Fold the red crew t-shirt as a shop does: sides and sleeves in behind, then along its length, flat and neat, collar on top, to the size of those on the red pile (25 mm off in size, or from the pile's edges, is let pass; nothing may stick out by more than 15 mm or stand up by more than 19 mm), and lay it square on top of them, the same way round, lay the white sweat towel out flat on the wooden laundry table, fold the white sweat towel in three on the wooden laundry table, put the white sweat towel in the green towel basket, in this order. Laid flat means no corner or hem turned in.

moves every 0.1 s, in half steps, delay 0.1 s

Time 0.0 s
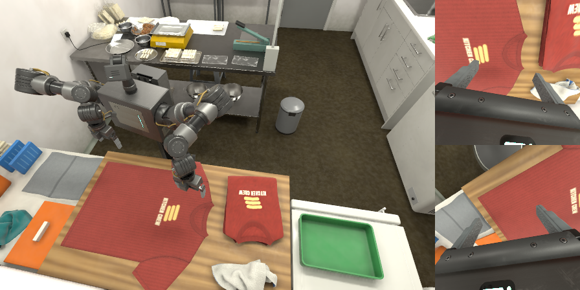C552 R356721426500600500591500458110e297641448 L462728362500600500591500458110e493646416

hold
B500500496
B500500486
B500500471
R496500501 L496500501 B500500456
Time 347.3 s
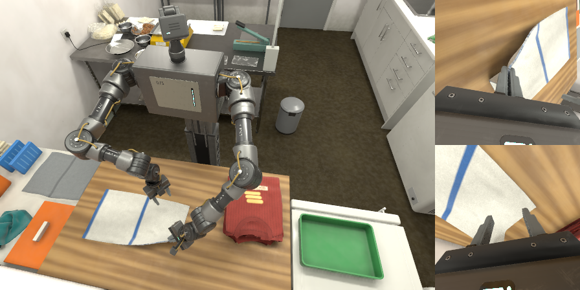C552 R426758366510599486575502566058e361671386 L435768322439579506446453570003e519678353

R570522513504512499500e573512486
R562524512504510501500e569500487
R554522509502508501500e561500490
R543518505500508500500
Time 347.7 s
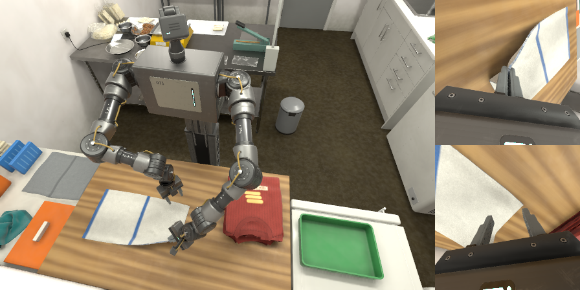C552 R439762368508599488580501560058e375673383 L435768322439579506446453570003e519678353

R535514504500508500500
R525512503 L500500500
R518508502503502499500
R508504501
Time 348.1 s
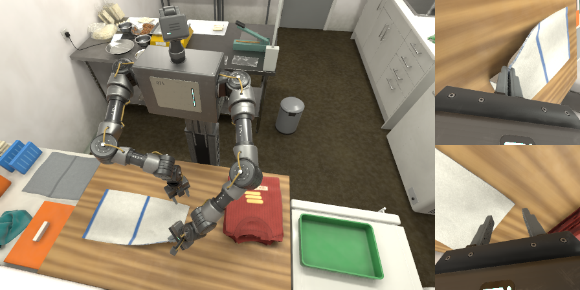C552 R446765369508599488582501557058e384675382 L435768322439579506446453570003e519678353

hold
hold
R503510499499502502500
R508520496503502503500
R511534493505504504500
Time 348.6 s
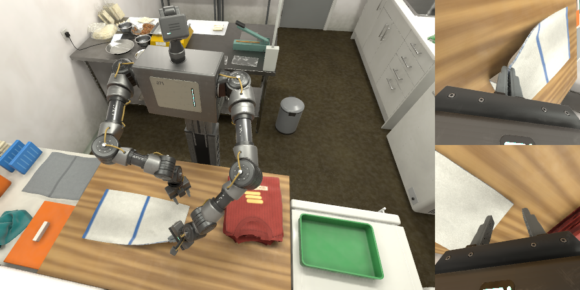C552 R447766369508599489583500556058e385676382 L435768322439579506446453570003e519678353

R512540491507504505500
R511544493507504505500
R506542496
R501540496501502503500
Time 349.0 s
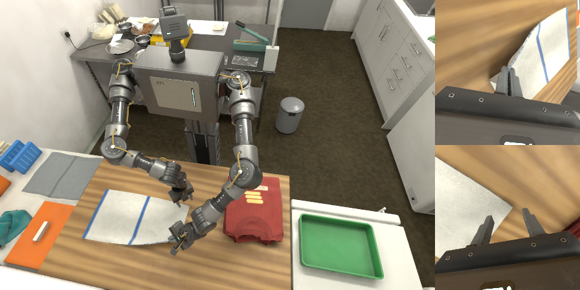C552 R449773367504600493584500554058e391680384 L435768321439579506446453570003e519678353

R498538499
R500530500500500500500
R502522501
hold
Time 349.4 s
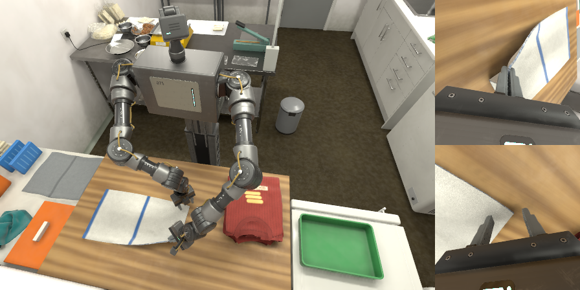C552 R449781367503600494584500554058e394685385 L435768322439579506446453570003e519678353

R500504500
hold
hold
hold
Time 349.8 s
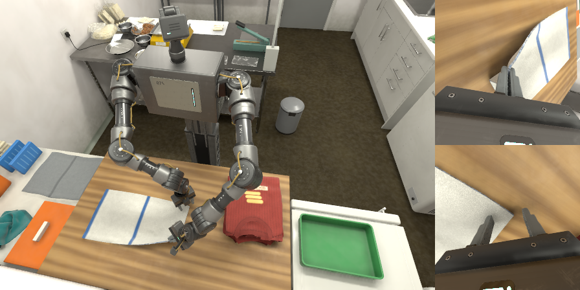C552 R449783367503600494584500554058e394686386 L435768322439579506446453570003e519678353

R500500500
R500506500
R500510500
R500512500
R500510500
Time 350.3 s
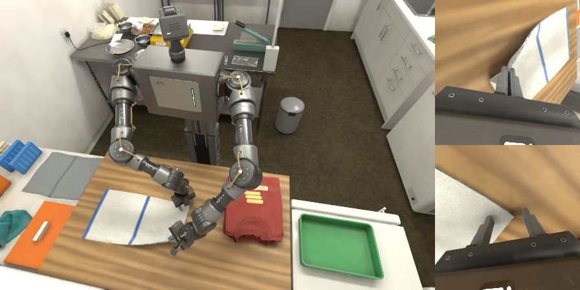C552 R449784367504600494584500554058e395687386 L435768322439579506446453570003e519679353

hold
R500504500
R500504500
hold
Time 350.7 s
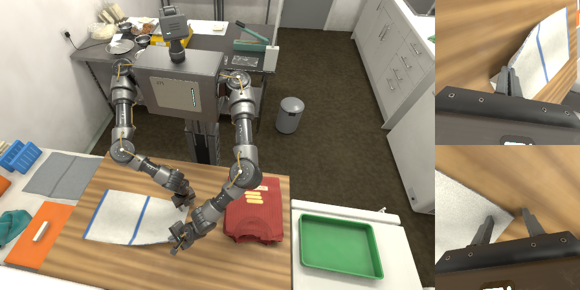C552 R449785367503600494584501554058e395688387 L435768322439579506446453570003e519678353

hold
R498502499500500500495
R496502499
R493502495501500498487
R491502495
R493502495501500498493
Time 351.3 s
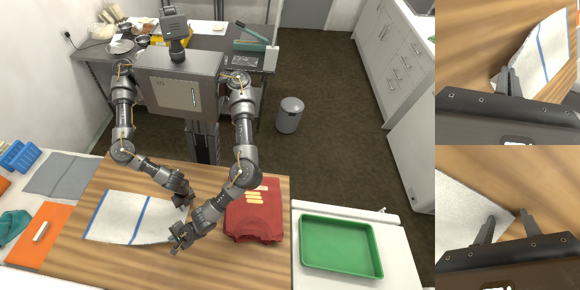C552 R449785366503600493584501554045e395688386 L435768322439579506446453570003e519679353

R491504495500500500500
R491502495500500500492
R491502495
R492504497500500500493
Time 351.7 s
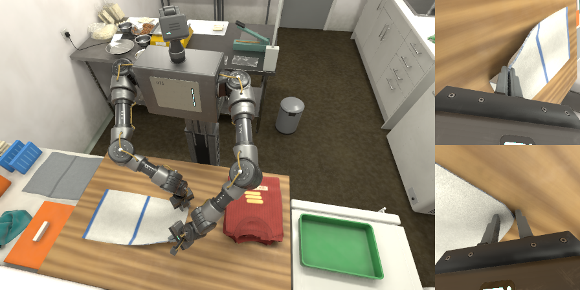C552 R447785365503600493584501554030e393687386 L435768322439579506446453570003e519679353

R491504497
R491504497500500500492
R489504494
R491504495501500498494
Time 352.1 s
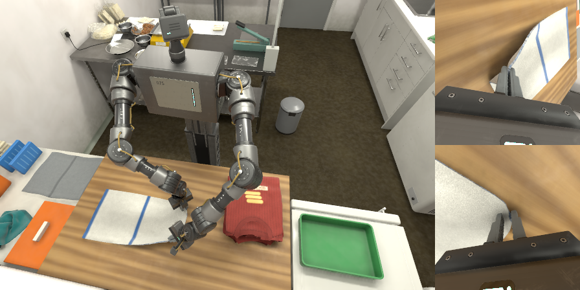C552 R446785364503600493584501554015e392687386 L435768322439579506446453570003e519678353

R489504494
R491504495500500500495
R491504495
R493504495
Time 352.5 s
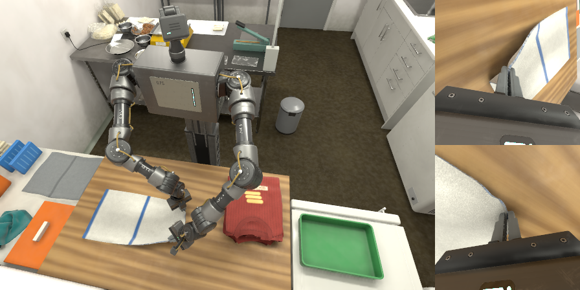C552 R444785363504600493584500554005e391687386 L435768322439579506446453570003e519678353

hold
R496502499
hold
R496504499
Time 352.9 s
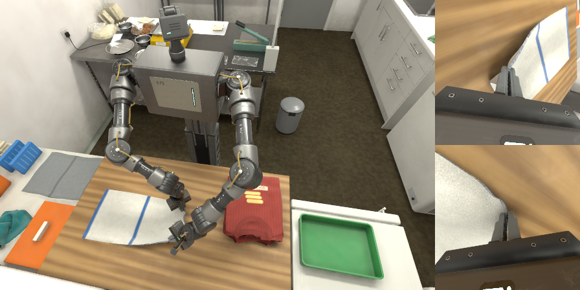C552 R444785363504600493584501554005e391687386 L435768322439579506446453570003e519679353

R498504499
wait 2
R496498501 L501496498502496501500
R493492502499498497500 L501492498
R491482501 L501488496506492500500
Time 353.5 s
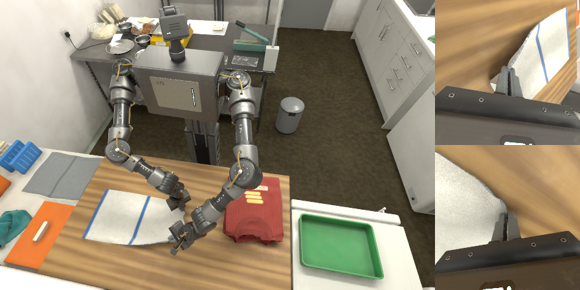C552 R443785363504600493584501554005e390687386 L435768322438579506446452569003e519678353

R489474502497496497500 L501482498508492501500
R486464503494494498500 L501476496508488501500
R482458504494492498500 L503472497510486502500
R480450503495490496500 L504468495513484500500
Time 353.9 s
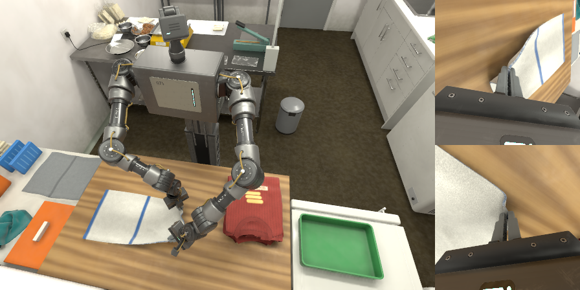C552 R441780363506599491583501556005e385684385 L436765321438578506442449564003e521677353

R478446503493490495500 L504464495515482501500e515478495
R477444504493490495500 L504462495515482501500
R476442506493490495500e453458496 L504460495516480502500
R475440506493488495500e452456498 L506458496516480502500
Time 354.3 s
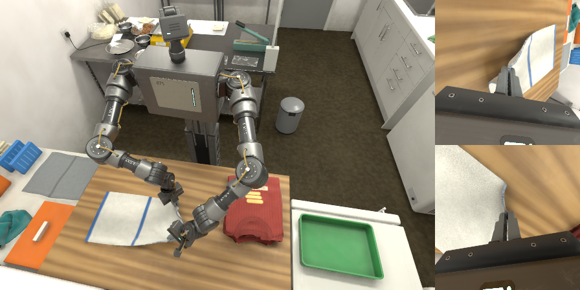C552 R437770364509599487579501562005e376678384 L437758320437577505436444552003e524673352

R475442506493488495500e453456500 L508458496516480502500
R475442504493488495500 L507458498515482501500
R475444504493490495500 L506456496515482501500
R475444504493490495500 L505456498515482501500
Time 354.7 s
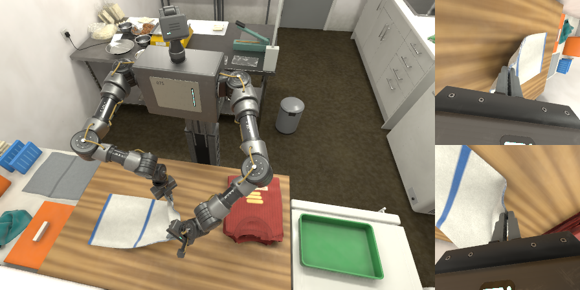C552 R432758365513598483574502567005e366669384 L438750319435576505430438537003e528670352

R475442504493488495500 L507456498516480502500
R472442501493488495500 L509454499516480502500
R471442498493488495500 L509452499516480502500
R469440491493490495500 L509450499515482501500
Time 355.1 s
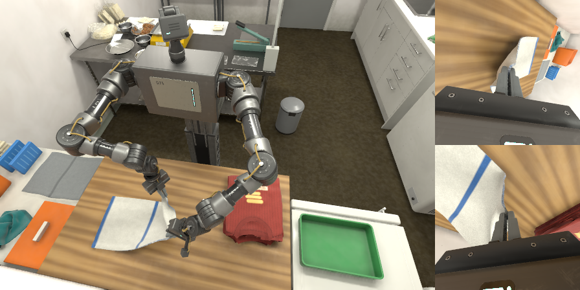C552 R427746366518596479569503572005e356662386 L439741319434575504427435521003e533667352

R466440488493490495500 L510450502515482501500
R466440483493488495500 L510450502514482503500
R464440481491488495500 L511448500516480504500
R466440477491490497500 L510448502516480502500
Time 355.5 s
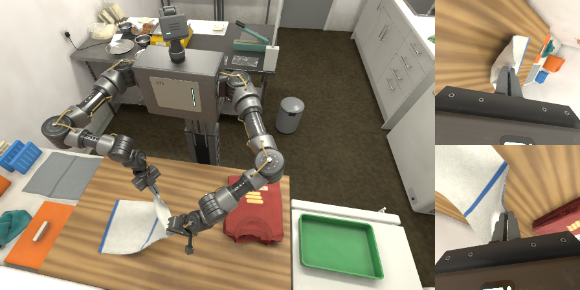C552 R420734363523594476563505577005e346655390 L441731318432574503426432505003e538663352

R464440476491490497500e456456527 L511446500516480502500
R465442474493488495500 L510448502515482501500
R465442473493488495500 L511446500515482501500
R469442469493490495500 L510448502515482501500
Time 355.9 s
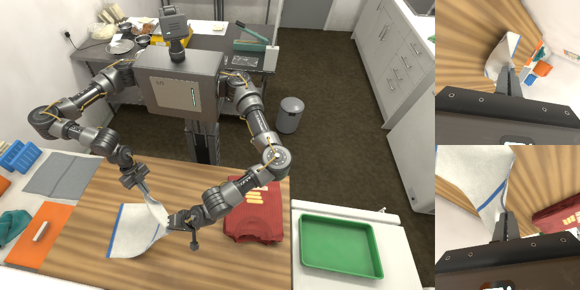C552 R413723358528592472558508581004e337647395 L443720318431572501428432488003e542659353

R471444468491490495500 L508448503516482502500
R473444469491490495500 L508450501516480502500
R475446470493488495500 L506450500516480502500
R479448471493488495500 L506452500515480501500
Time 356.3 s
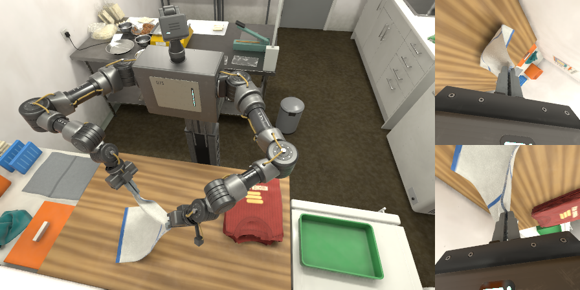C552 R407711352533589469552510585004e330642400 L445710319430572500431433471003e545655354

R482450472493490495500 L504452499515482501500
R484452473491490497500 L503454499515482501500
R487452472491490497500 L503456499516482502500e506476500
R489456473491488495500e491478514 L503456497516480502500
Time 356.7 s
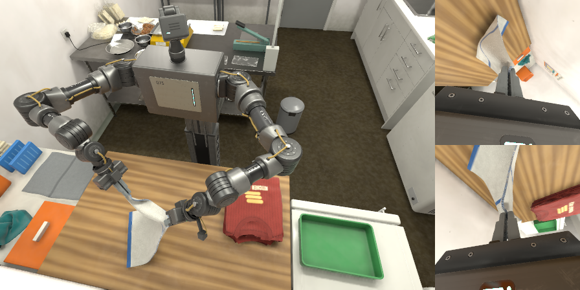C552 R403701347538587468546513588004e327638404 L446701319430571498436437456003e547651354

R489454471493490495500e494476511 L501456496515480501500
R487454470493490495500 L500456494514480503500
R489456473491490495500 L500458494515482501500
R487458470491488495500 L501458492516482502500
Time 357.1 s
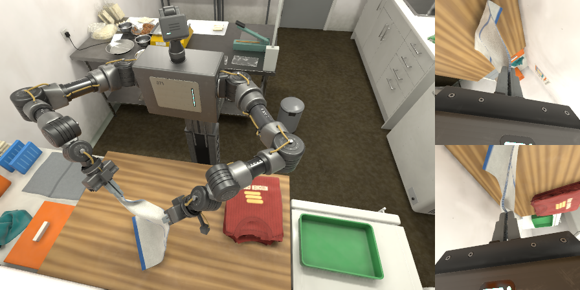C552 R401692341543584466540516590004e326634406 L446692318429571496444441442003e548647355

R489456471491488497500 L499456491515482501500
R489458471492490497500 L499460491515480501500
R491460471493490495500 L502460490515480501500
R490460469491490495500 L502458490516480504500
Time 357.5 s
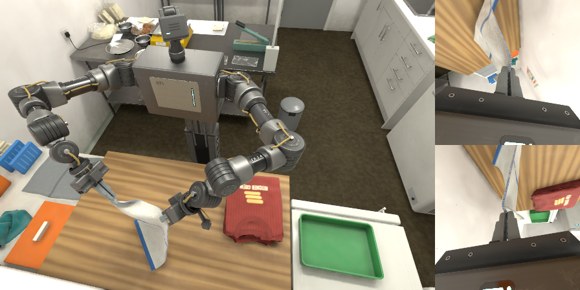C552 R399684335548580465533520592004e326632406 L446684316430571494453447429003e547643354

R490460469491488495500 L500460487516480502500
R490462469491490495500 L498462487515482501500
R490464469493490495500 L497462486515482501500
R490464469491490497500 L497462486515480501500
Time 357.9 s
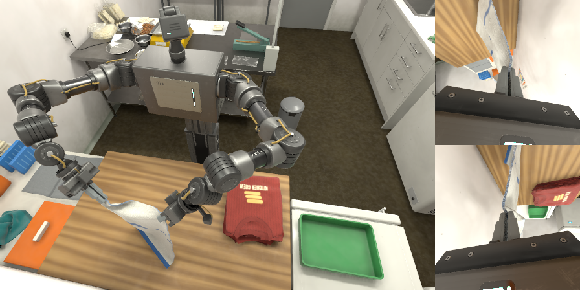C552 R397676329554577465527524593004e327629406 L446676314429570493463455419003e545639354

R493464468491490497500 L497464486515480501500
R494468470492490497500 L498466487512482502500
R494472475495490496500 L500470489512486502500
R495478479495492496500 L500476489510488502500
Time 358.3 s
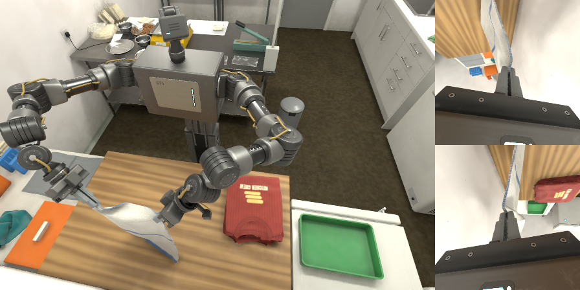C552 R395669322558573465522528594004e330627404 L446669311430571490475463411003e542635354

R496482482494494498500 L499480491508490501500
R497486486496496499500 L498486493506492500500
R497490490 L499490496504494499500
L499494497502496501500
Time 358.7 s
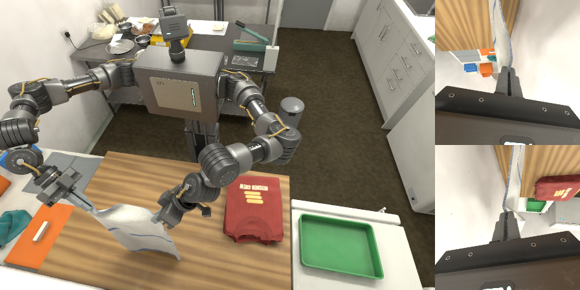C552 R394665318561571465518530594004e332625403 L446665309430571490481468407003e540633354

R501498498 L500496500502498501500
hold
hold
hold
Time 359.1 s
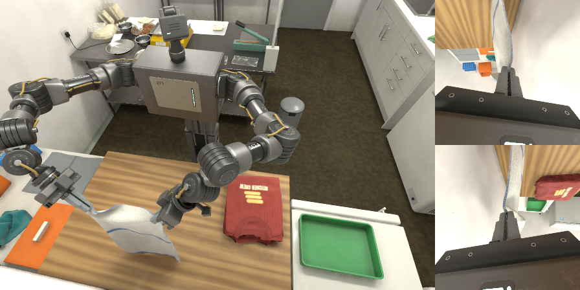C552 R394664318561571465518530594004e333625402 L446664308430571489483469406003e540632354

hold
hold
hold
hold
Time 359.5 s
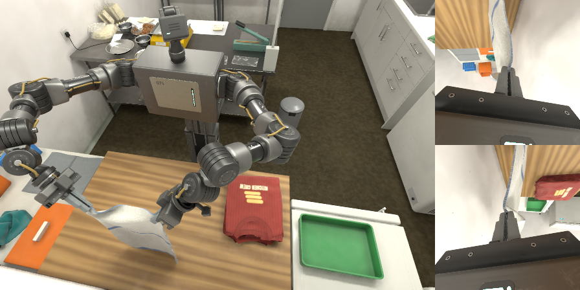C552 R394665318561571465518530594004e333625402 L445664308430571490483469406003e540632354

hold
hold
hold
hold
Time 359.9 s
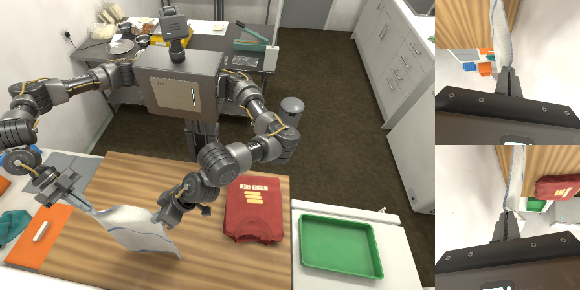C552 R394665318561571465518530594004e333625402 L446664308430571490483469406003e540632354

hold
hold
hold
hold
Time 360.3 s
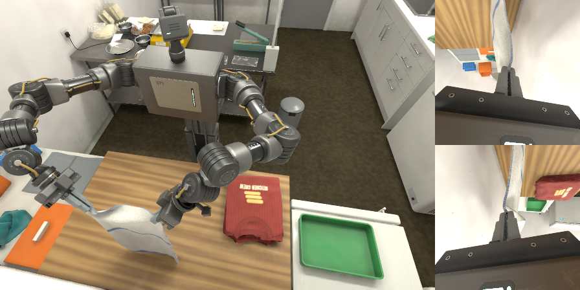C552 R394665318561571465518530594004e333625402 L446664308430571490483469406003e540632354

hold
hold
hold
hold
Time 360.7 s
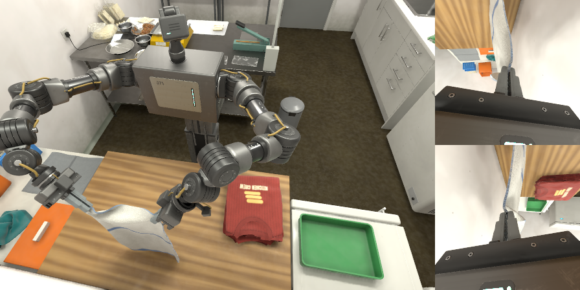C552 R394665318561571465518530594004e333625402 L446664308430571490483469406003e540632354

hold
hold
R501502504 L501502503
R501504509500498500500 L502504507
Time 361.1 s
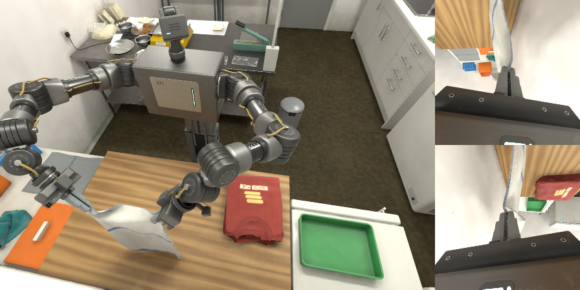C552 R394665318561571465518530594004e333625402 L446664308430571490483469406003e540632354

R502506513 L504508512503498499500
R503506516503498499500 L505510515
R503510522 L508514520504500499500
R503514527504500499500 L508516524506500500500
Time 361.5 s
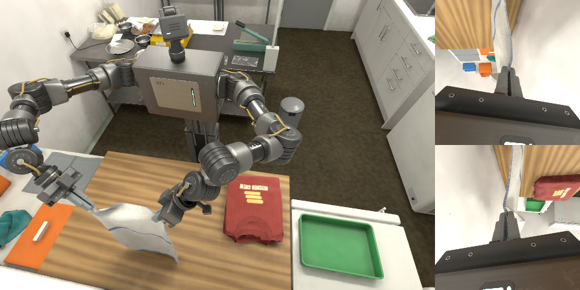C552 R394666320562571466517530594004e331626403 L446665310431571490483470406003e541634354

R503520533505500498500 L511520529506500500500
R503526537507498498500e477512515 L510524536507500498500
R504530542509498499500e477512517 L510530542509500499500
R505530544509498499500 L510530544510500497500
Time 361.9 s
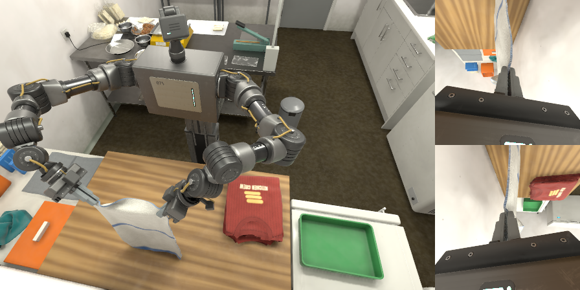C552 R395670326563571469518526595004e327629406 L448670316431572492483474405003e545637355

R506532543509500499500 L510534542509500499500e523518506
R507534541509500499500 L509534539509500499500
R507538541509500499500 L508538541509500499500
R507540541507498498500 L508538541510502497500
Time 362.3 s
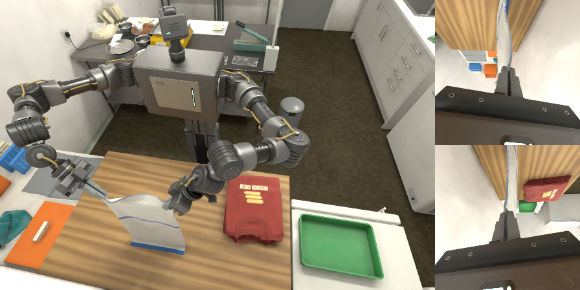C552 R396676334563573473518520596004e323632409 L450676324431573496483479404003e550641356

R507542541509500499500 L509540539510500497500
R507542541509500499500 L507542539509500499500
R505542538509500499500 L507544539509500499500
R505544538507498498500 L509546539509500499500
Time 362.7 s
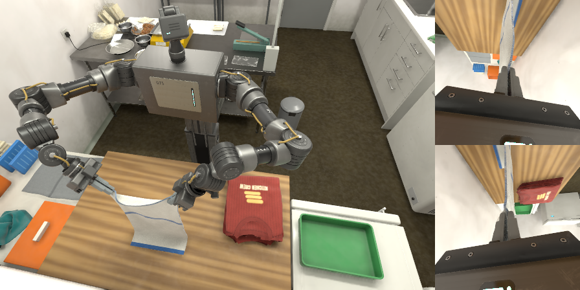C552 R398684342564574477518515597004e319638411 L451684332432574501483485403003e553646357

R507544539510498497500 L509544539509500499500
R507546541509500499500 L509544539509500499500
R507544541507500498500 L509544539509500499500
R507544541507500498500 L508544541507500498500
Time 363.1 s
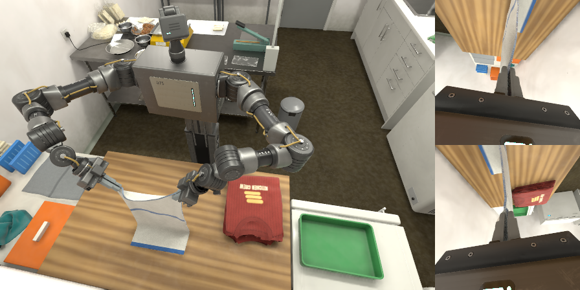C552 R399693350565574481517509598004e317643413 L453693340433574505483491402003e556653358

R507544541e486520516 L508544541505500498500
R508544543506500500500 L508544541505502498500
R508544543 L508544541504500499500
R508544543504500499500 L510546544506500500500
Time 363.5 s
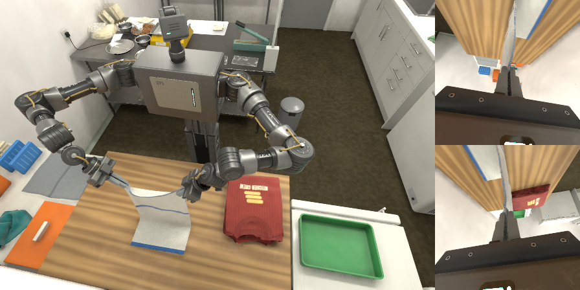C552 R400702358565574484518506598004e314648416 L454702348433574508482495402003e559658360

R506546543504500499500 L510546542504500499500
R508546543507500498500 L508544541505500498500e510518508
R506546543 L508544541505500498500
R507546541504500499500 L508546543
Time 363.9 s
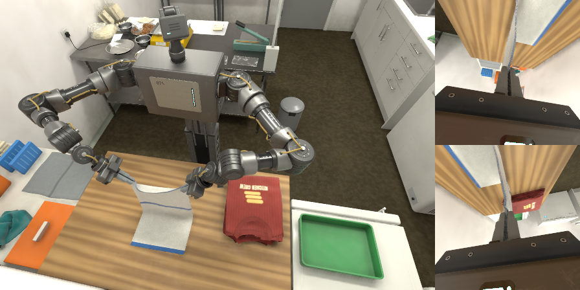C552 R402711366566574486518502598004e312654419 L456711356434574510483498402003e562664362

R508544541504498499500 L508546543506500500500
R508544543504498499500 L510546544506500500500
R508546543504500499500 L510544542
R508546543504500499500 L510546544503500499500
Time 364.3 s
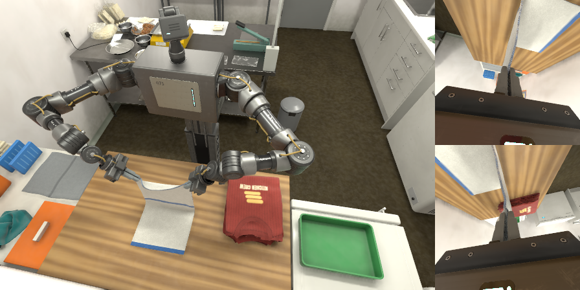C552 R403720374566574489517499598004e310660422 L457720364434574513483501402003e564670364

R508544543500500500500 L508544543
R506544543497500501500 L508544543498500499500
R506544543493500502500e492526523 L508544541494500500500
R507544541491500501500e494528523 L508544541491500501500
